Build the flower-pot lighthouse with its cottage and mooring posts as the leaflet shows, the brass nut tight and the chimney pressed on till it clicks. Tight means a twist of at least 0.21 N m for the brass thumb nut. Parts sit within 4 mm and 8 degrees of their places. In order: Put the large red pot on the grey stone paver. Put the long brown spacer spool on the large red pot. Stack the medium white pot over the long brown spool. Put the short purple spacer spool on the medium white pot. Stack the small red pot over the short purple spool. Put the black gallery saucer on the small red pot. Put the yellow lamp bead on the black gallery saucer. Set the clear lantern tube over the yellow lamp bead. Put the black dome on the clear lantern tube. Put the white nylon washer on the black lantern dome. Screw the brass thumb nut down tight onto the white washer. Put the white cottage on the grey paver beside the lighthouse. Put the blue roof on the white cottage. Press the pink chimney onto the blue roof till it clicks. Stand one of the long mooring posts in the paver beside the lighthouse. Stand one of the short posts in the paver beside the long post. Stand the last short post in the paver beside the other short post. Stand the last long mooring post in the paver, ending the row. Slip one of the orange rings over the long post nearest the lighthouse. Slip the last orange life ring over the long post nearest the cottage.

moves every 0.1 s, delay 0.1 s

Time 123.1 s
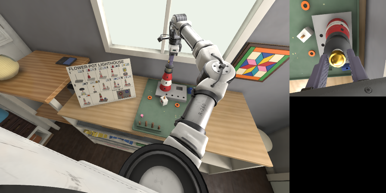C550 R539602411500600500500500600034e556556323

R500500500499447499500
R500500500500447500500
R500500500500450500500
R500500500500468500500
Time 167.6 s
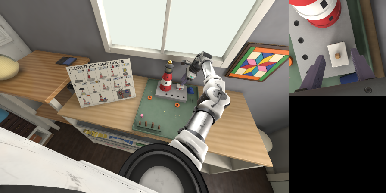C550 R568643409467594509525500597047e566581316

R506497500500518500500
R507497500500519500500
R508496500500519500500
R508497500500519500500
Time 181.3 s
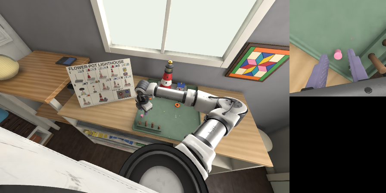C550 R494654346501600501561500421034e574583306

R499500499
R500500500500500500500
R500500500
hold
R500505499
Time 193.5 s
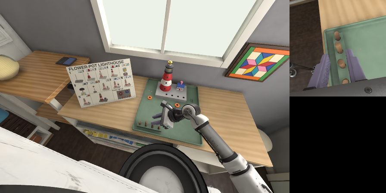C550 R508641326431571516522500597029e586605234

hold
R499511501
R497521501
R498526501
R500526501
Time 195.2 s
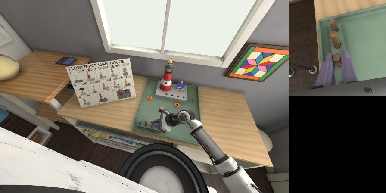C550 R507654326431571515522500598013e584611234

R500490501
R502482503500501500500
R510482516500504500500
R520487532500508500500
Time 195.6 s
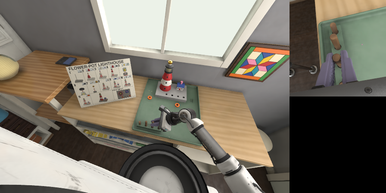C550 R508650327431571516522500597012e585609234

R525492541500510500500e502501520
R527495545500511500500
R528497546501511500500
R529498545501511500500
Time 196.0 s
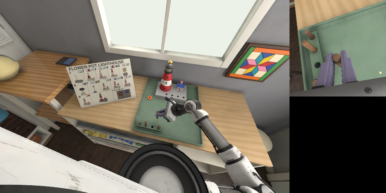C550 R517647343434571524535501594012e586609243

R529498545501511500500
R529497546501511500500
R529497546501512499500
R529498545500513499500
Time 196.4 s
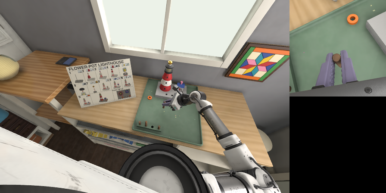C550 R529646362438570534549500587012e587607254

R528498543500513500500
R526498540501512500500
R521498531501509499500
R514499521500506499500
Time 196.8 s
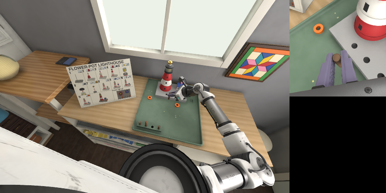C550 R541645381445571545564501577012e587605265

R507499511
hold
R500500500501500500500
hold
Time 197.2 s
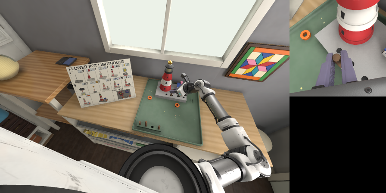C550 R545645387448571547568500574012e587603269

R499501501
R494502506
R489503511499500500500
R485504514
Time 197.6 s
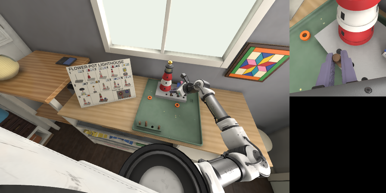C550 R544645388448571548568500574012e586604270

R485504514
R490504510
R495505506
R498506502
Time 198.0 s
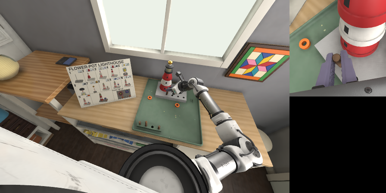C550 R538647393448571547568501574012e585604276

R499508500
R500510500
R500511500499500500500
R500513501
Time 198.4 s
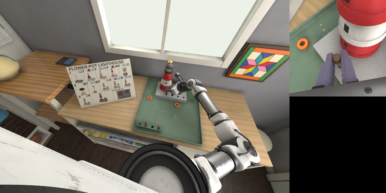C550 R538649393448571547568501574012e584605277

R500509501
R500505500
hold
hold
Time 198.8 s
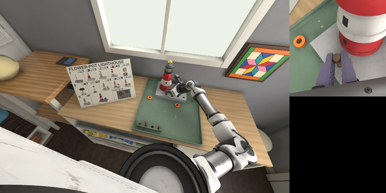C550 R537653394448571547568501574012e583607277

R500502500500500500510
hold
hold
hold
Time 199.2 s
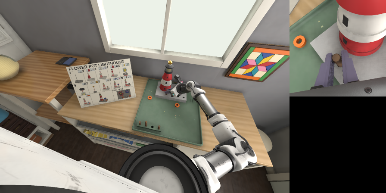C550 R537653393448571547568501574022e583607277

R501499500
R507494494
R512489486
R508488474500498500500e507500475
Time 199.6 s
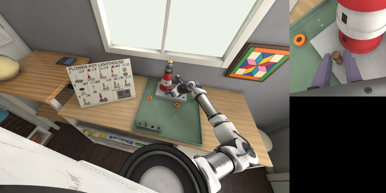C550 R539652392448571547568501573022e584606276

R501490463500496500507
R491494456500494500500
R483497451500492500500
R480499449500492500500
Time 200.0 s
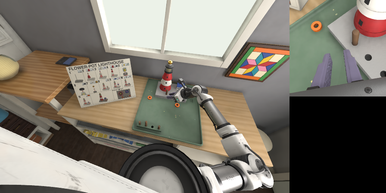C550 R538648376445571544563500578026e587607263

R480499449500493500500
R479499449500493500500
R479499449499492501500
R479499448499491501500e494502463
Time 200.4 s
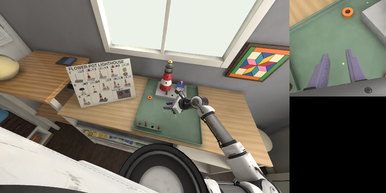C550 R530647354441571539555499584029e587608245

R479499449499490501500e493502463
R480499451499490500500e493499465
R482499455500492500500
R486500464500494501500
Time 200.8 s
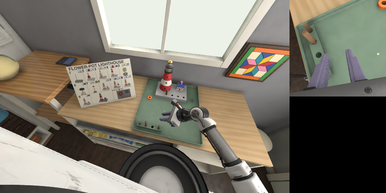C550 R522646333437571531543500590029e584608229

R491500475499495501500
R495500488
R498500496
hold
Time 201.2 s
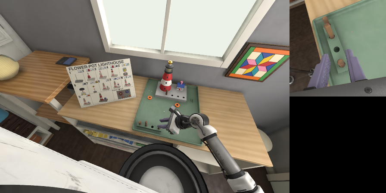C550 R519646324435571527539500592029e582607221

hold
R498510501
R497521502
R498526502
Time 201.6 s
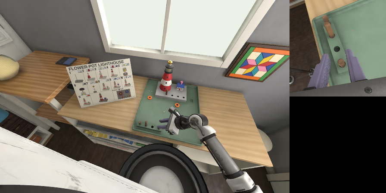C550 R518649324435571527538500592029e582607221

R499525501
R500519500
R500513500e496507499
R500507500
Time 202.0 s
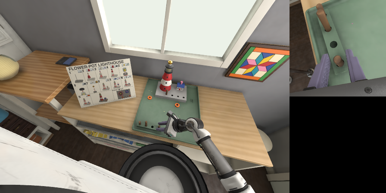C550 R518658324434570527539500592029e580611221

hold
hold
R500500500500500500470
hold
hold
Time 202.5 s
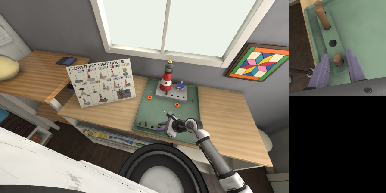C550 R517660324435571527539500592029e580612221

hold
hold
hold
R501498500
R501489500
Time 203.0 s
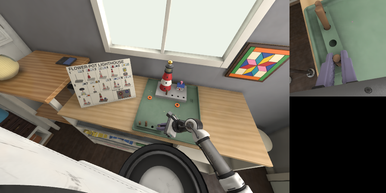C550 R517660324434570527539500592012e580612221

R502480503
R509478517500503500500
R518479532500505500500e510497521
R524483541500507500500e509499529
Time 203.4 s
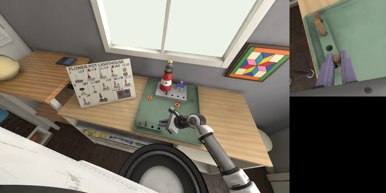C550 R520652329435571529541500591012e582609223

R526486545501507500500e509498531
R527490546501507500500e508497533
R528493546501507500500e507497534
R529497547501508500500e505497534
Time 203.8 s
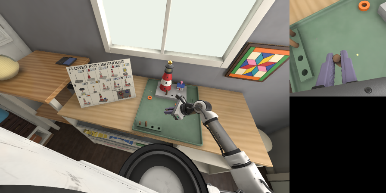C550 R532647348438571535550501587012e586608237

R528499547500508499500e504497534
R528502547500508499500
R529504547501509499500
R528505545501509500500
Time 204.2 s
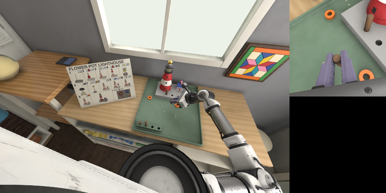C550 R543646368443571541559501581012e587607253

R526506541501508500500
R520506532501506499500
R514505521500504499500
R508502511
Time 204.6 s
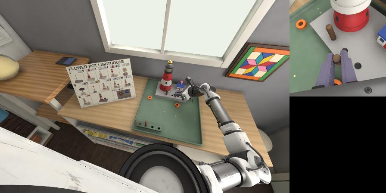C550 R553649384447571547567500575012e586606265

hold
hold
hold
R493503506500501500500
R487506512499501500500
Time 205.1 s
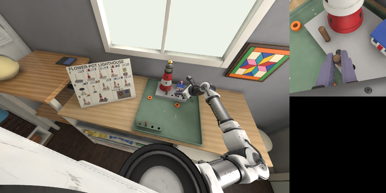C550 R554649386448571547567500574012e586605268

R487507512
R491507509499500500500
R495507505
R498508502
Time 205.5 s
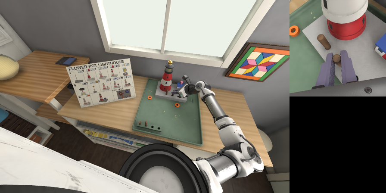C550 R549652390448572547568502573012e585606273

R500509500
R500511500
R500512500
R500511500
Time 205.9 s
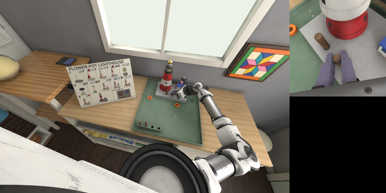C550 R549656391448571547568502573012e584608273

hold
R500502500
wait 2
R500502500500500500511
hold
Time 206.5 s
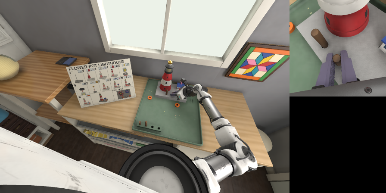C550 R549658391448571547568501573012e583609273

hold
hold
hold
hold
R500496500
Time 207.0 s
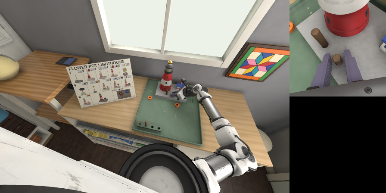C550 R549658391448571547568501573023e583609273

R500486500
R497475498499499500500
R493467493499498499500
R483470484499495498507
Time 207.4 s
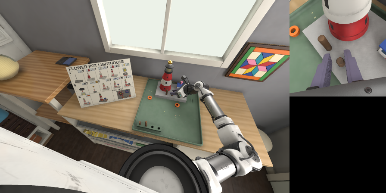C550 R548651390448572546567502574023e584606273

R473479473499491497500
R465488466498488497500
R462492464498488496500
R461494463498488496500
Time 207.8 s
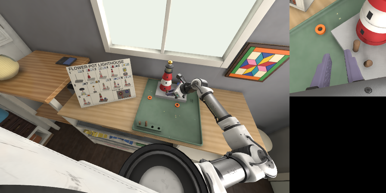C550 R536642378445575538557500582030e588601268

R462496463498488497500
R462499463497489497500e502498493
R462502463497489497500
R462503463498488496500
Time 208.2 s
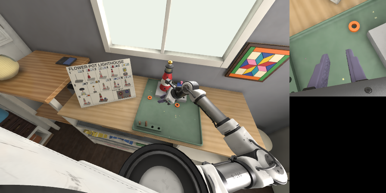C550 R519641362445579526543500590030e589598264

R462505463498487496500
R463506463498486495500
R463507463498486495500
R464508465499487496500
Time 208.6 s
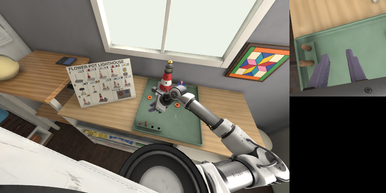C550 R503643346447583514524499597030e590596265

R466508467499488497500
R472507472499490497500e496503513
R480506480499493497500
R488504488499496499500
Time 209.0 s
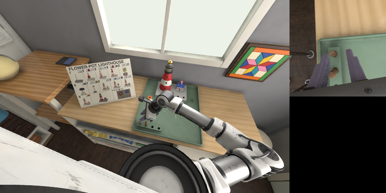C550 R490646332449586505508500600030e589595270

R495501495
R498500499
hold
R500500500
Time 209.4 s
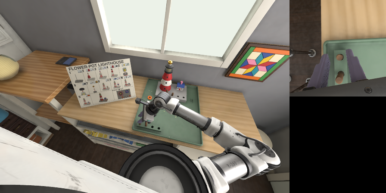C550 R488647330450586503506500600030e588596272

R500505500
R498515500
R497523500
R498525500
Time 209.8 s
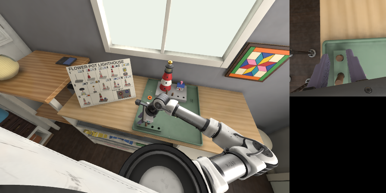C550 R487651330450586503506500600030e588597272

R500522500
R501516500500500499500
R500509500
R500504500
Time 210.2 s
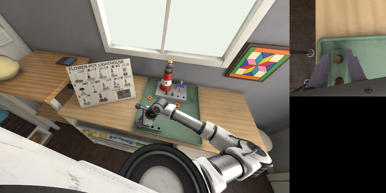C550 R487659330450587503506500600030e587601272

hold
hold
R500500500500500500470
hold
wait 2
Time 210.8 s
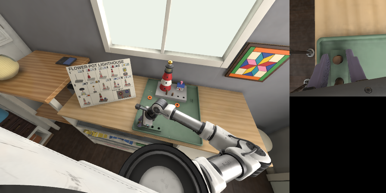C550 R487660330450587503506500600030e587601272

hold
hold
R500494500
R500485500
